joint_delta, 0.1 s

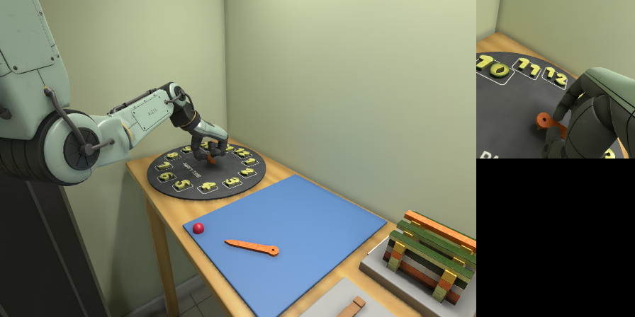R joints -96 -1 95 -26 -65 54, 90 497 899, -7 9 -99, 65 76 2, 4, tips 23 38 129, 25 68 131, 8 54 78, -13 51 69. Torso joints 827. Base. Camera 415 -185 1270, -28 85 -44, 95 32 0

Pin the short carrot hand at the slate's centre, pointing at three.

R501497499500504500496t501504498i500497498m500500500r500500501
